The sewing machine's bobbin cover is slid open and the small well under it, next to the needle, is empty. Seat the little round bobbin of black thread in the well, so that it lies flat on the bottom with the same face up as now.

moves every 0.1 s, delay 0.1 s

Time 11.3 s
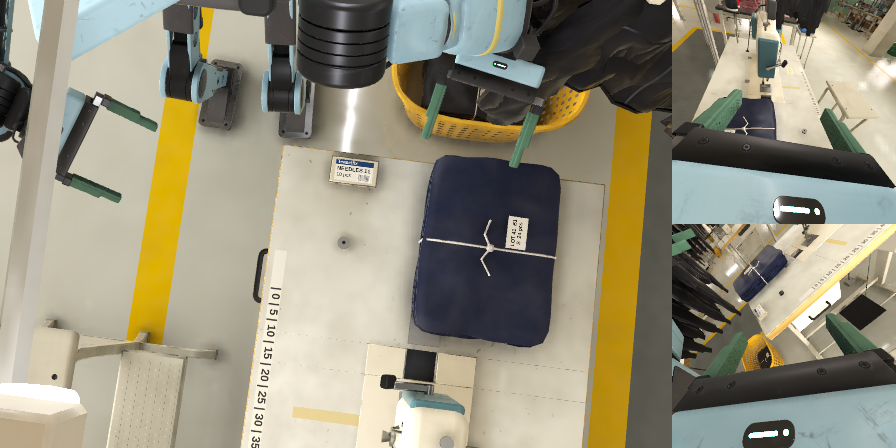C583 R425776310583544466451530418110e346817352 L542750308470530409405504532110e501693327

hold
R500497500e494494500 L500497500
R500489500499500500500e486481500 L500489501e500489503
R500479500e482469501 L500480501499500500500e499481504
R499473501e482463501 L500474501e497478504
R500473501500500500500e485463501 L500472501e495479504
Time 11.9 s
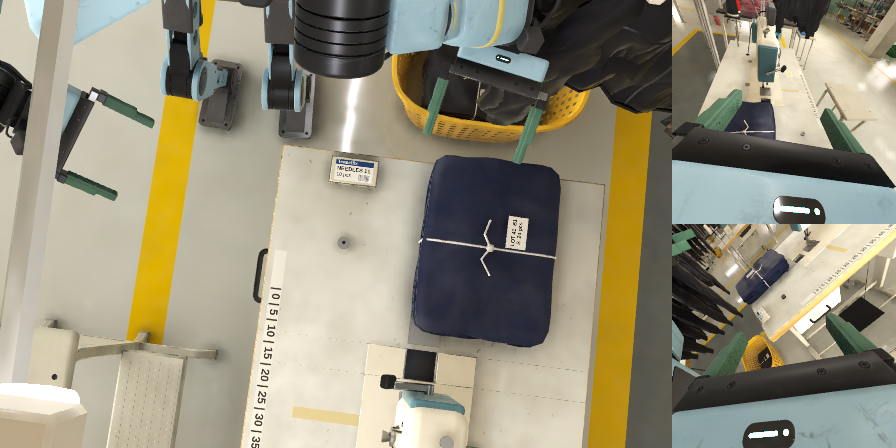C583 R425769310583544466451529418110e341810352 L542744308470529409405504532110e500688328

R500476500e488466503 L500475500e496481502
R500481500e489470508 L500481499e499482501
R499490499501500500500e489475515 L500490498e502484499
R500499499e492487512 L500499499501500500500e502493497
R500503499 L500502499
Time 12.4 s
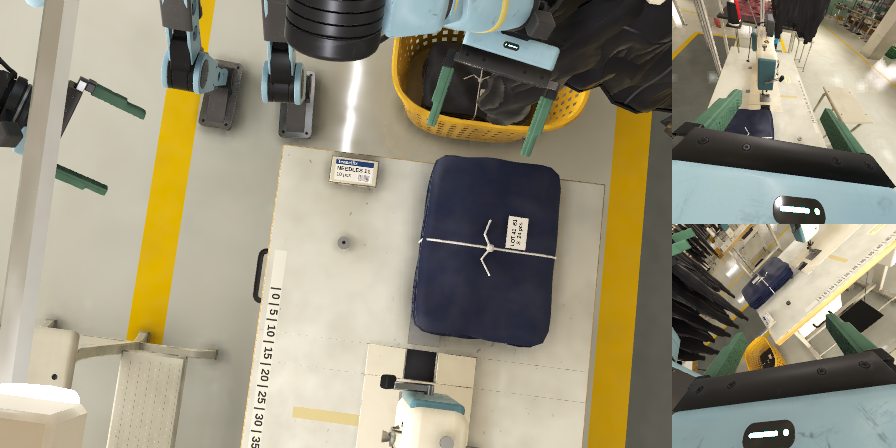C583 R425759310583544466451530418110e334792355 L542733308470529409405504532110e499678329

hold
hold
R500498501500500500500
L501499500501499500495
L504500499502496499500
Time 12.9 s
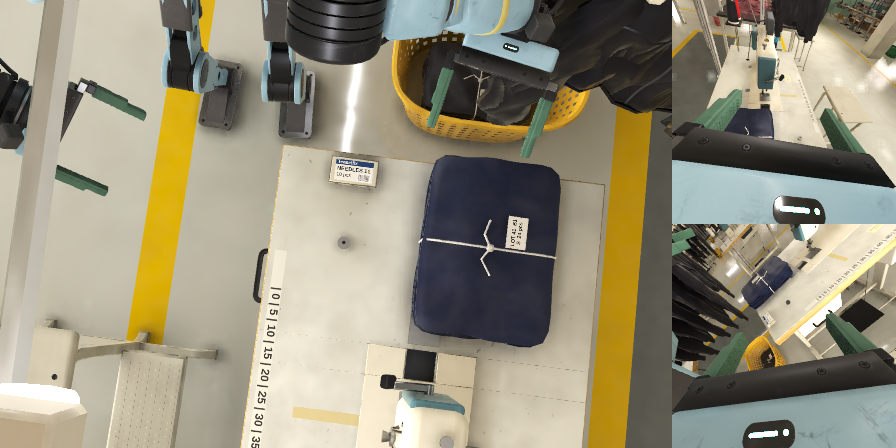C583 R425760310583544466451530418110e333791356 L542734308470530409405503532110e499678329

L508500499503494498490
L512500499505491497500
L516501498507489497495
L519503496508487497500
L522504495508485496494
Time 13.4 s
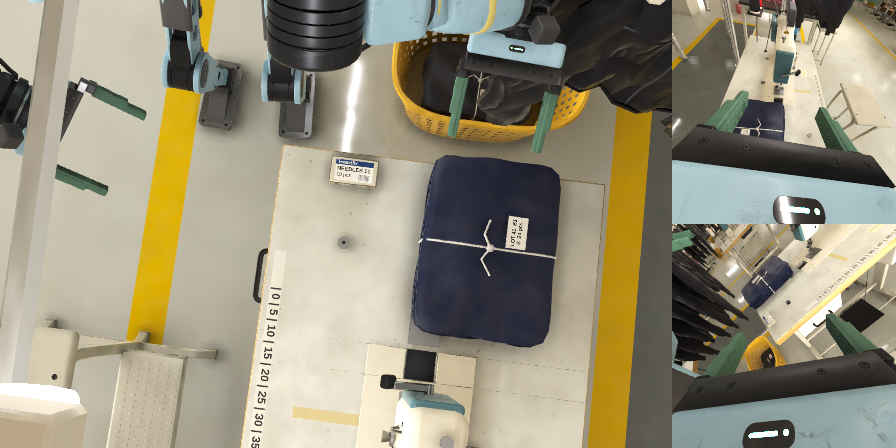C583 R425760310583544466451530418110e333791356 L548735307485540409402505518094e494680328

L524504495508484496500
L524504494508484496495
L523504493507484496500e481514493
L519504493506485497500e483517492
L511502496e490520487
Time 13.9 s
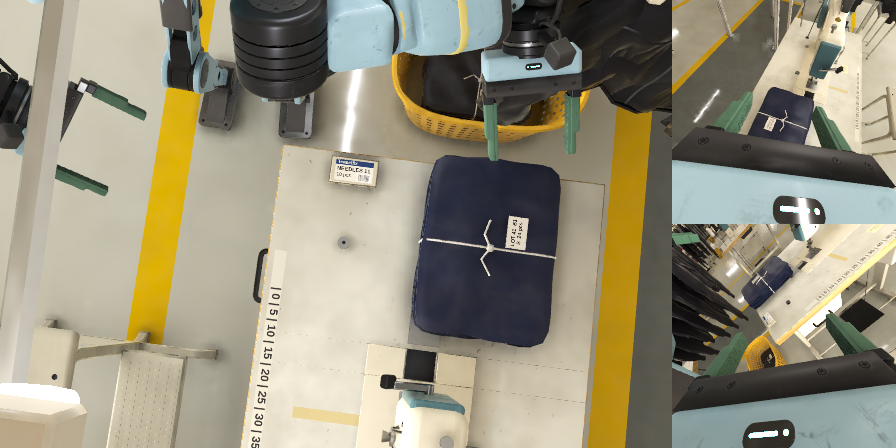C583 R425760310583544466451530418110e333791356 L561737304514552416401511490083e485687323

L504501498501497499500e497524484
L501501500e501525484
Le502525485
L500501500500500500495e503526485
L505503495502495499500e496526489
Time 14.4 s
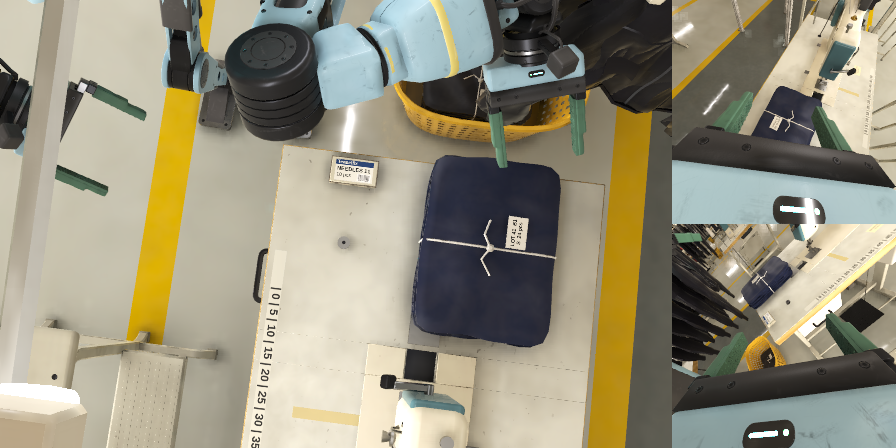C583 R425760310583544466451530418110e333791356 L562738303519554418402512485082e483699316

L512506490505489497500e486532490
L510505491504490497500e489533490
L505502496e499532489
L501501500500499500500e506528490
Le507526491
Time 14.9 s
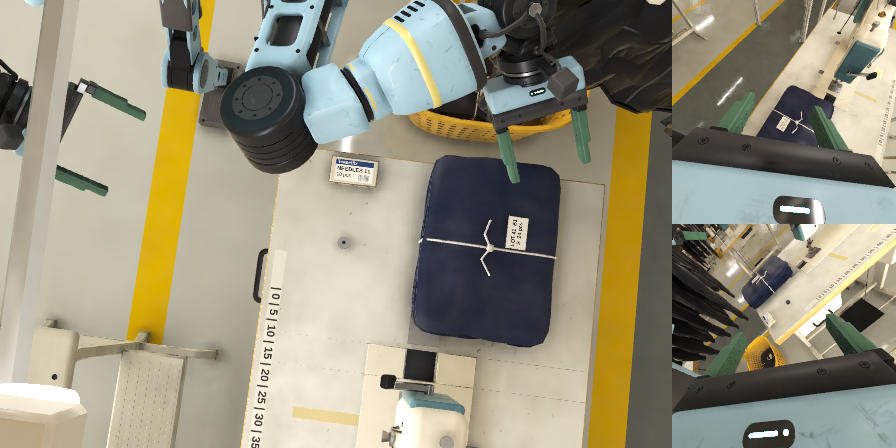C583 R425760310583544466451530418110e334792356 L566739300530557424405516474078e480716310

Le510527492
L501504495501497499494e500529495
L503511486504490497500e483536501
L502512484504489497500e482540503
Le497537500
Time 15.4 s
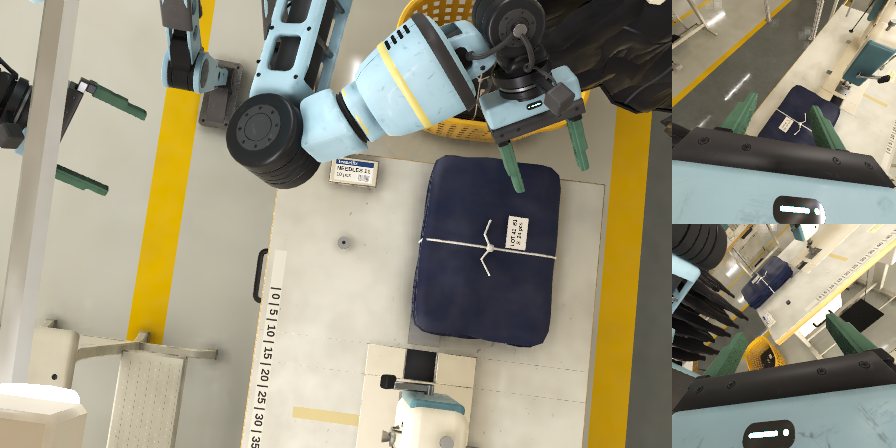C583 R425760310583544466451530418110e333791356 L567742297538559429408519467072e480731307

Le511530498
L502501501500500500500e515527497
Le516527498
L496506495501498500495e502529503
L489517485502493499500e480535513
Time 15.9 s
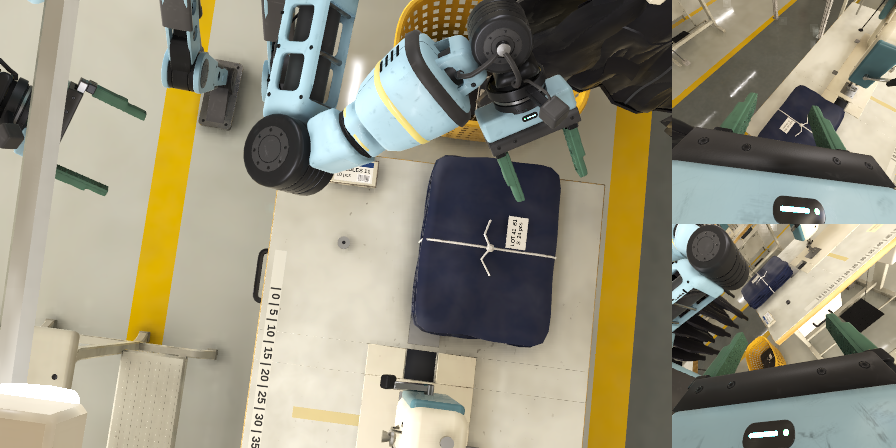C583 R425760310583544466451530418110e333791356 L567743296541560431409520464071e483748306

L487520484503492499500e479540515
L492511491e500536510
Le517528505
L502500501e522525504
L500501500500500500494e520525505
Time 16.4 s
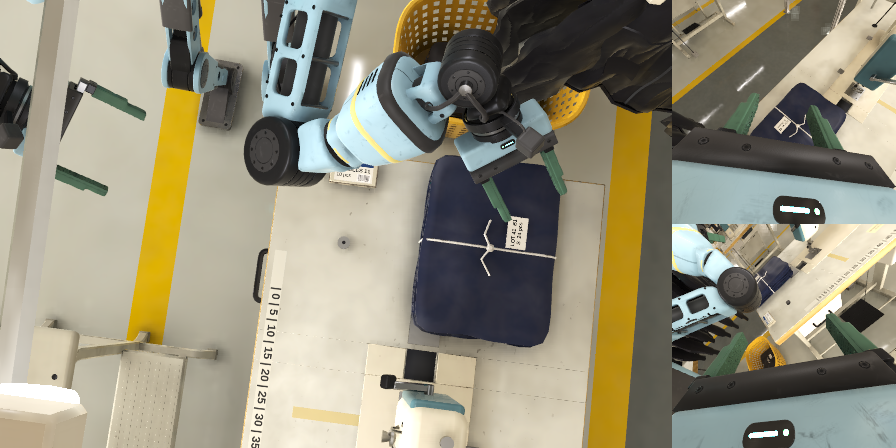C583 R425760310583544466451530418110e334791356 L563749291547561436412522457067e481766312

L488512493500497500500e496527513
L475527486501494501494e473534525
L466534486501493501500e463536534
L466532489500494502500e472537538
L478521494499496502500e496532528
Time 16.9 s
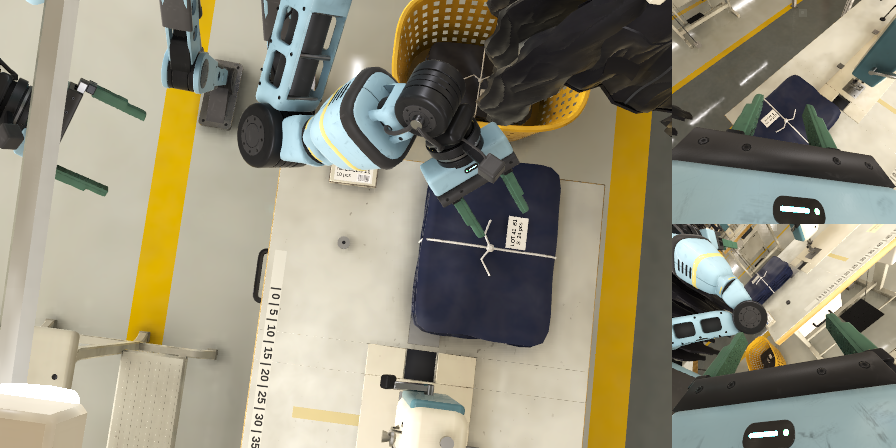C583 R425760310583544466451530418110e334791356 L552760286551562441416522450056e476783321

L492508498e517524514
Le526519506
Le528516504
L498502500500500500495e524515506
L484514498499498501500e501517518
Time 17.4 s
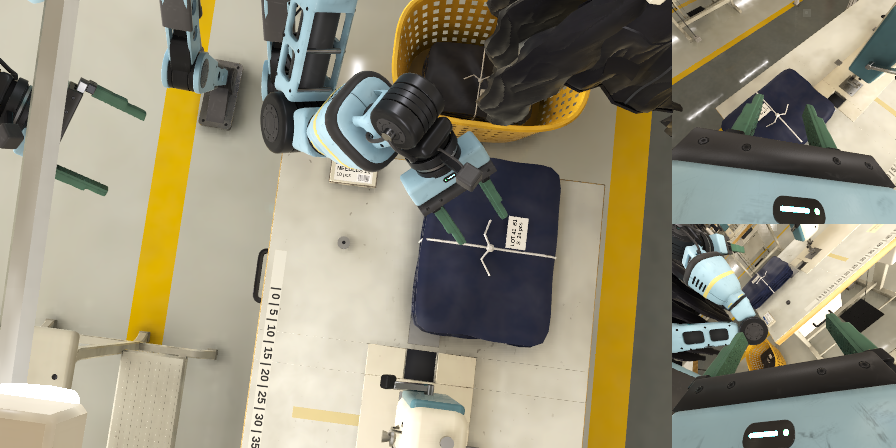C583 R425760310583544466451530418110e333791356 L549764285552563442417520448056e482796330

L469527496499497502494e482521532
L461533496498496503500e476522541
L461533497497496503500e488524544
L463534499497497504500e504525544
L464536500498497504500e515525542
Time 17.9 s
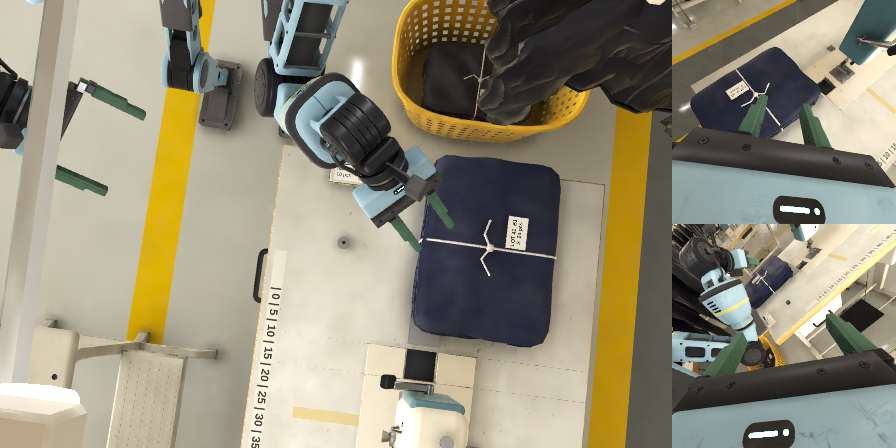C583 R425760310583544466451530418110e334791356 L531778283553563443420515442046e478807347

L464537500498498504500e517521540
L464538501498498504500e515517537
L465537503498498505500e511512533
L468535503499498505500e508509528
L472530503499499505500e506505522
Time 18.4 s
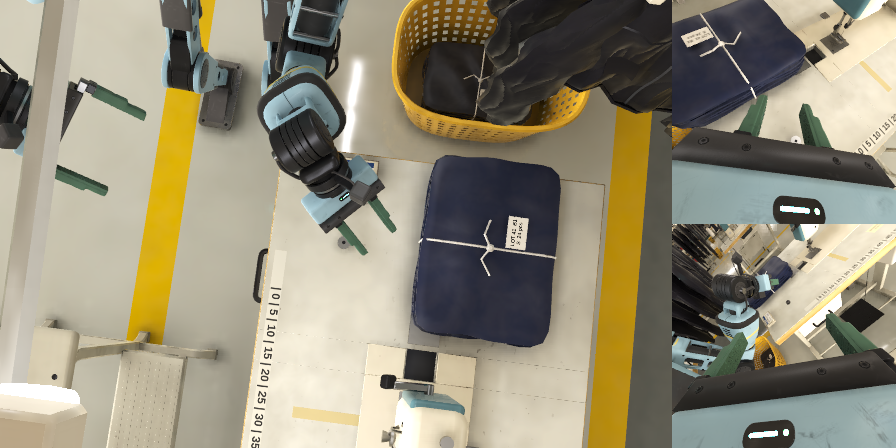C583 R425760310583544466451530418110e333791356 L512798283551564443422507438046e485817368

L476525503499499504500e507504516
L481519502499499504500e504503511
L485513501499499503500e505502506
L491507500e504501502
L498502500500500501500e502500500
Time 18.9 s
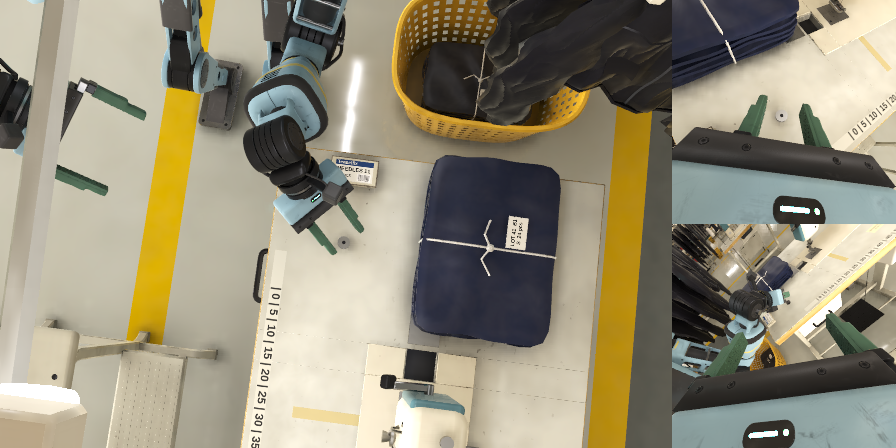C583 R425760310583544466451530418110e334791356 L501809284548566443423501436046e487819376

Le500500499
hold
L500501500
L500505499
L501511498
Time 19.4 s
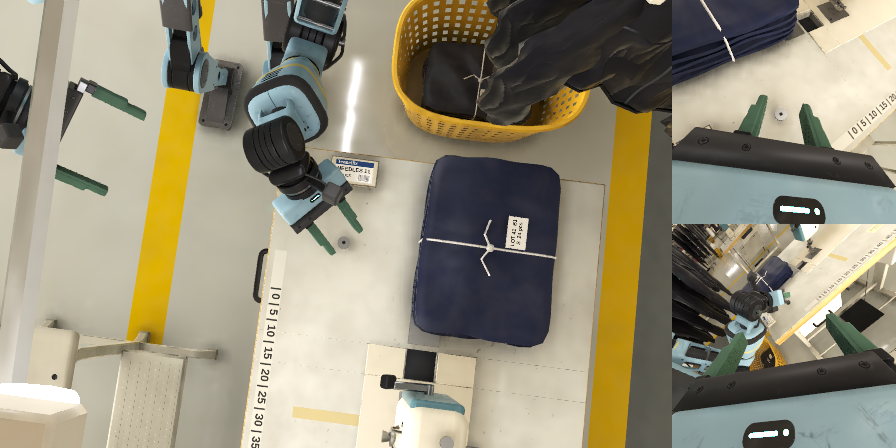C583 R425760310583544466451530418110e334791356 L501809284547567442423500437046e488819376

L502514497
L501514498
L501513499
L501511499
L500509500
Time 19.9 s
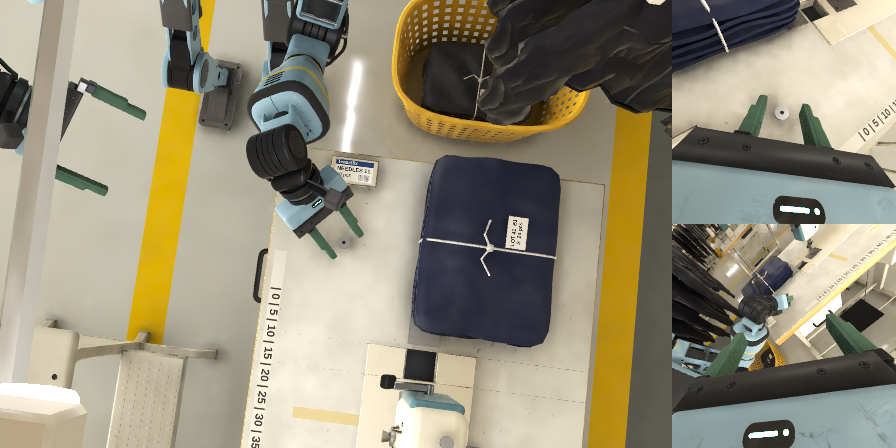C583 R425760310583544466451530418110e334791356 L502816283547567443423500437046e489820379

L500506500
L500503500
hold
hold
L500500500500500500466
hold
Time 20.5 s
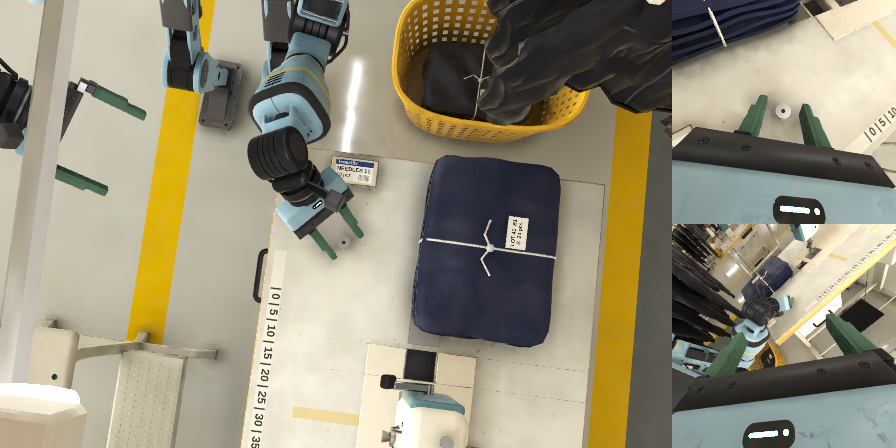C583 R425760310583544466451530418110e334791356 L502818283547567443423500437046e490820381

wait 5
L500500500500500500490
hold
hold
hold
hold
L500491499
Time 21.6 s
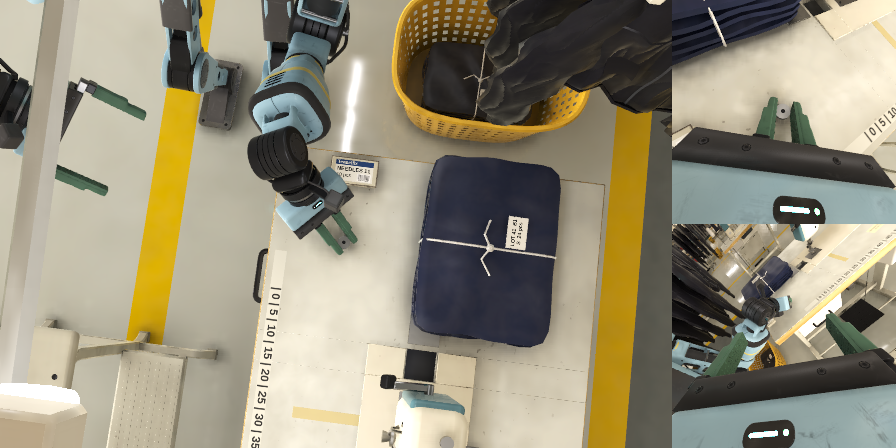C583 R425760310583544466451530418110e334791356 L502818283547567442423500437019e490820381

L501481497500499500500e498498486
L504475492500496500500e495496474
L507473485500492500500e491492465
L509474476500488500500e487487456
L511477468500485500500e488483450
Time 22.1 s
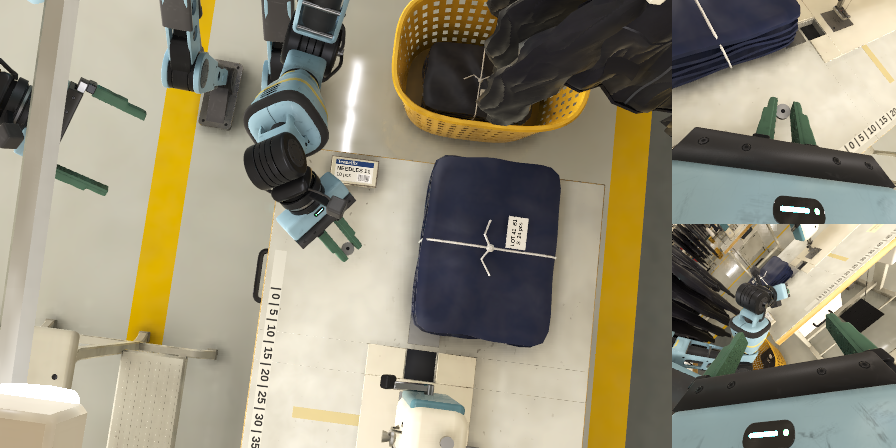C583 R425760310583544466451530418110e333791356 L504807278552567447428500430019e487818371

L512485463500484500500e490480450
L512492461500483500500e493478453
L511499460500483499500e496476456
L511504460500483499500e498474459
L512509461499483500500e500472460
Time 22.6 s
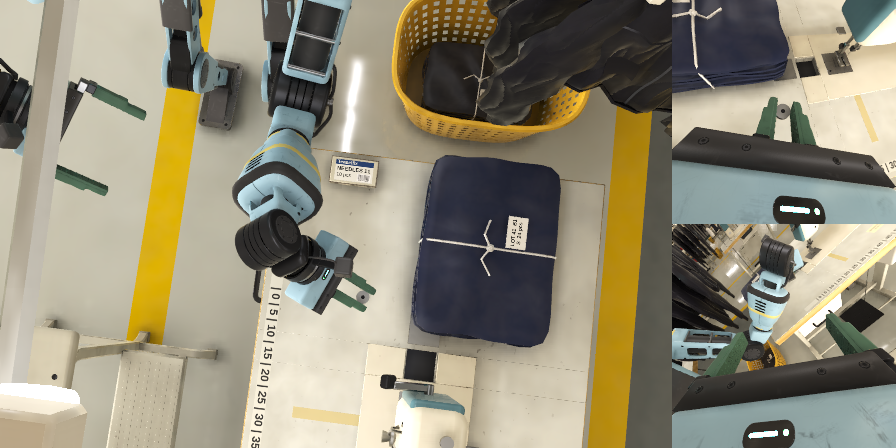C583 R425760310583544466451530418110e334791356 L510802258566567466453501412019e483807345

L512513462499483500500e502469461
L514516465500485500500
L514517468500487500500
L516518475499489501500
L519516482499491501500
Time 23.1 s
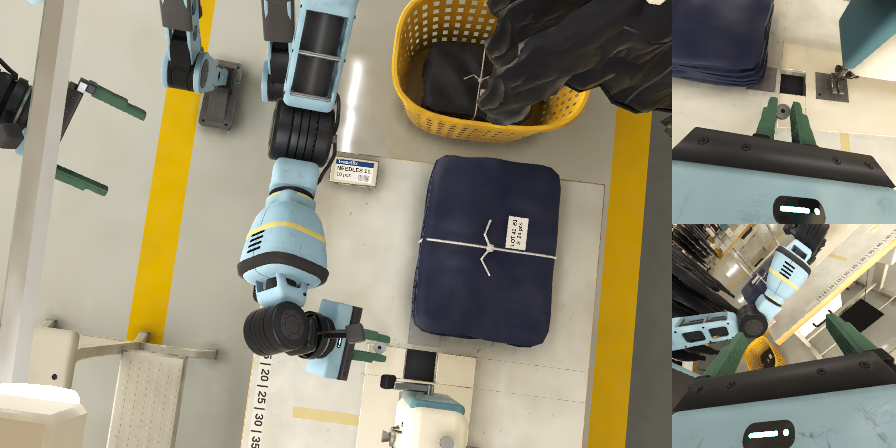C583 R425760310583544466451530418110e334791356 L518809239573566486480501402019e484790324

L518513488499494501500
L516509493
L510505497
hold
hold
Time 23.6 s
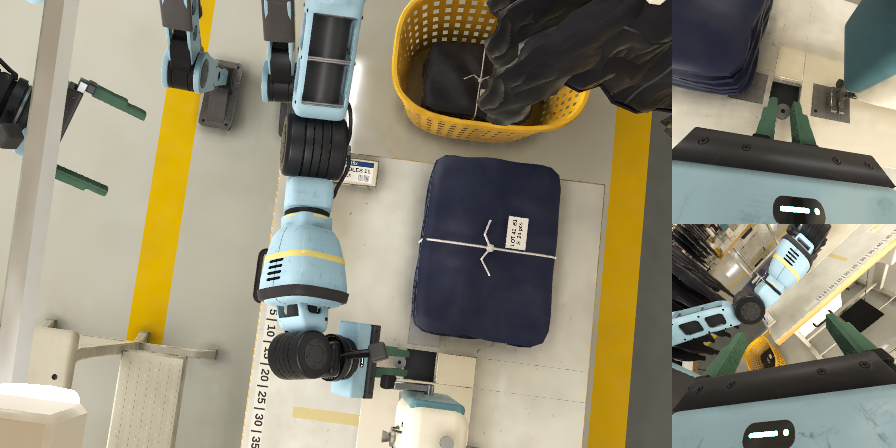C583 R425760310583544466451530418110e334791356 L525814235573567491488500401019e489782317

hold
L504501499
L508502498
L511503498
L511504498
L512506498501500499500
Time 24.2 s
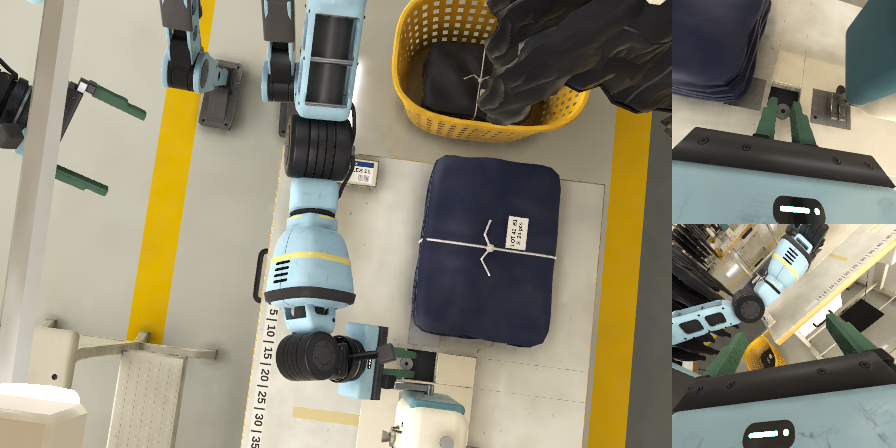C583 R425760310583544466451530418110e334791356 L529815234574567491488500401019e491781317

L511508498
L509508498
L506508498
L504508499
L503507500
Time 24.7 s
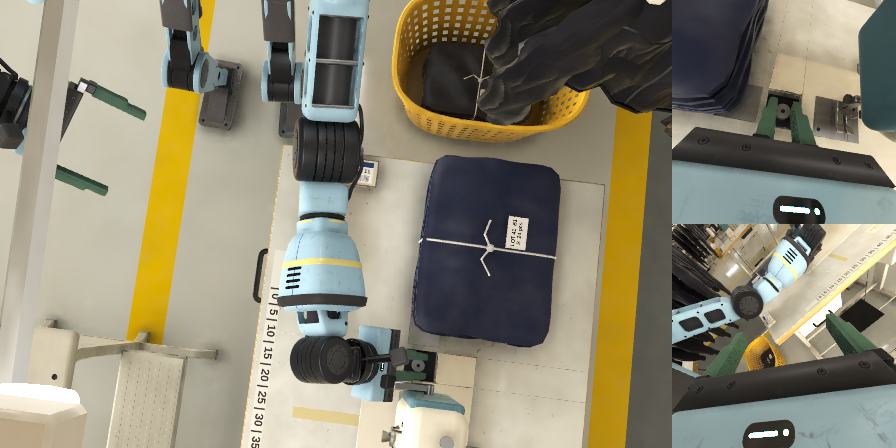C583 R425760310583544466451530418110e334791356 L534819233574567491488501401019e494780315

L502505500
L501504500
hold
hold
L500501500500500500510
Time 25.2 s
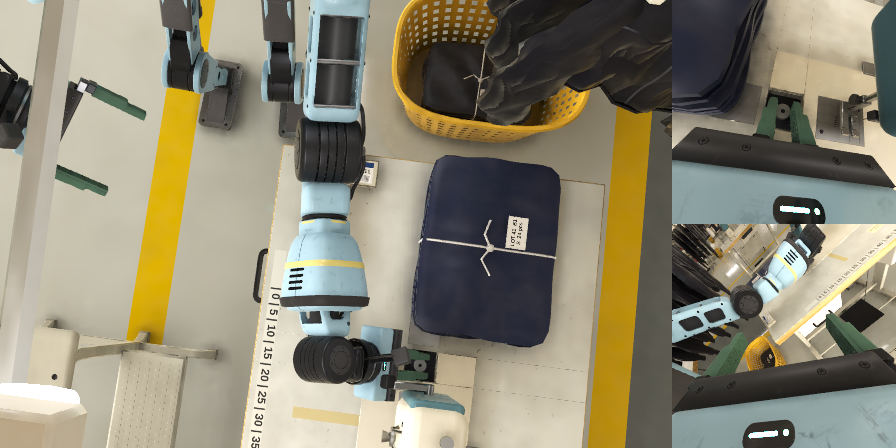C583 R425760310583544466451530418110e334791356 L534821233574566491488501401019e495780315

L500501500500500500506
L500500500
L499497500
L497493500
L494489501
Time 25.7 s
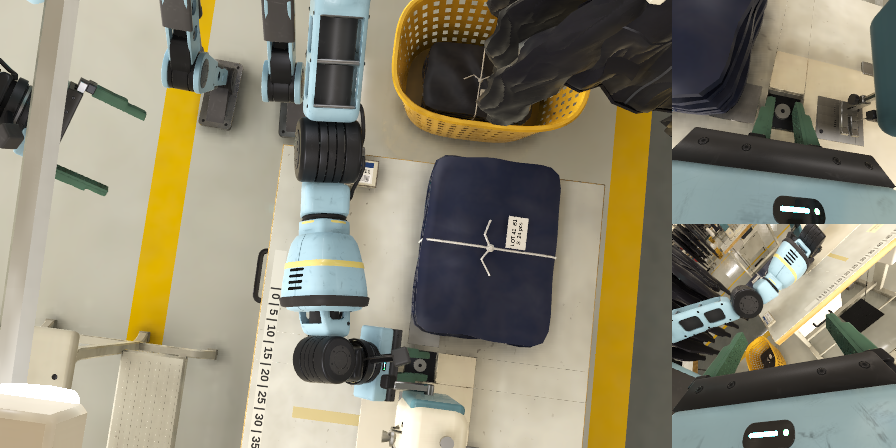C583 R425760310583544466451530418110e334791356 L534820233574567491488501401025e495780315

L492487501
L488486501
L484484502500500500503
L478483502e491499501
L475482503500500500519
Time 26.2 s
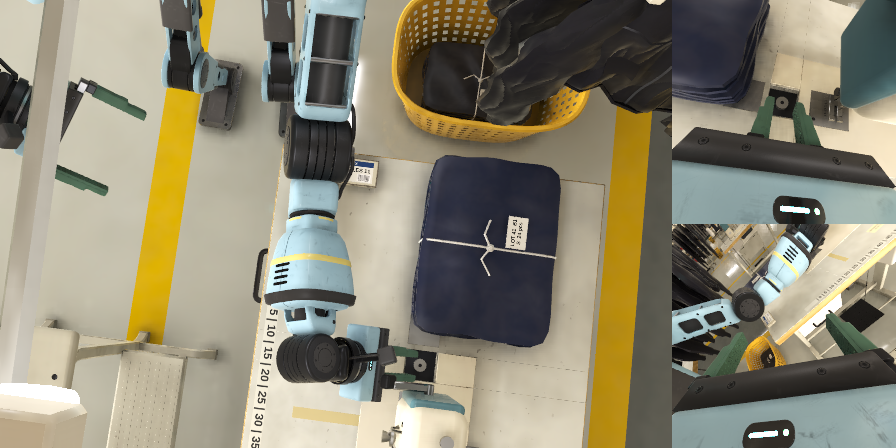C583 R425760310583544466451530418110e334791356 L528813234574567491488500401028e491780316

L474482503
L474482503500500500522
L477483503
L479485503500499500509
L483488502
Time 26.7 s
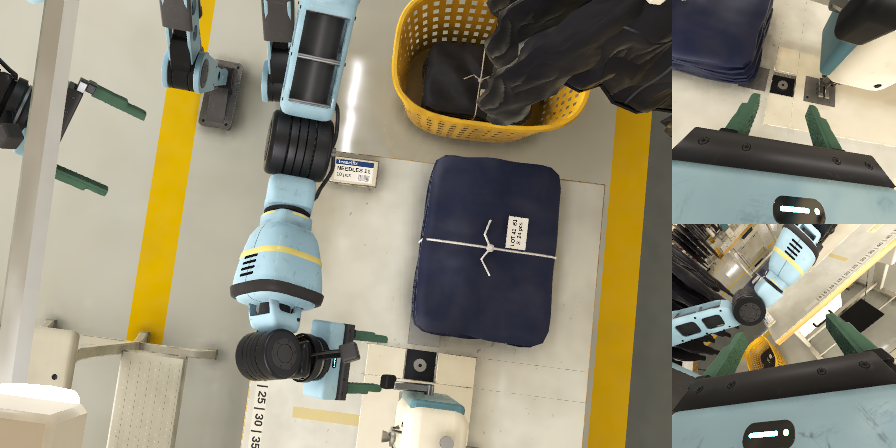C583 R425760310583544466451530418110e334791356 L514803235574567491487500401070e484779316

L486490501
L492495501
hold
hold
L501500500
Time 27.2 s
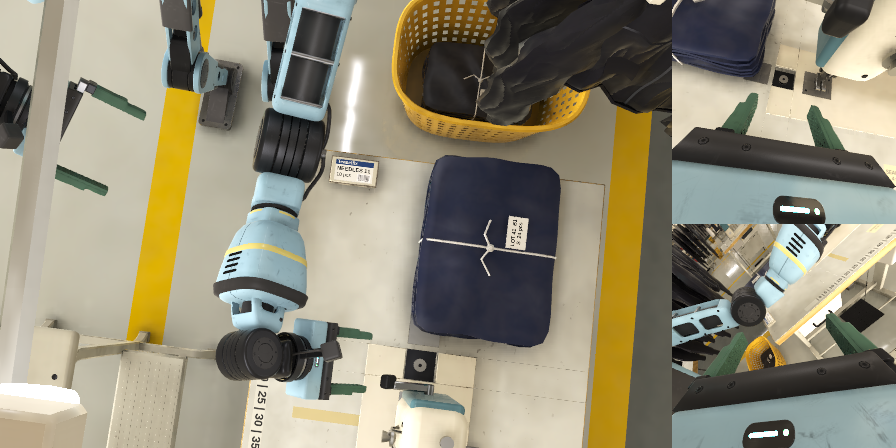C583 R425760310583544466451530418110e334791356 L509800236574567491488500401070e480776316

hold
hold
L500500500
hold
hold
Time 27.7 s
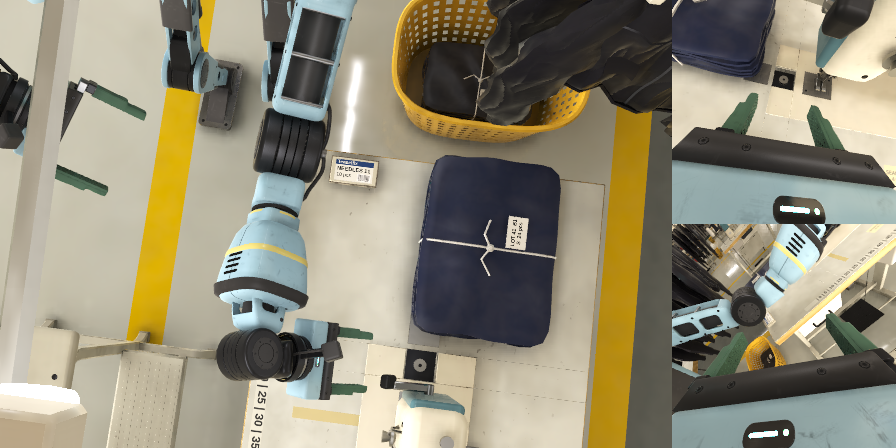C583 R425760310583544466451530418110e333791356 L509800236574567491488500401070e481776316

done
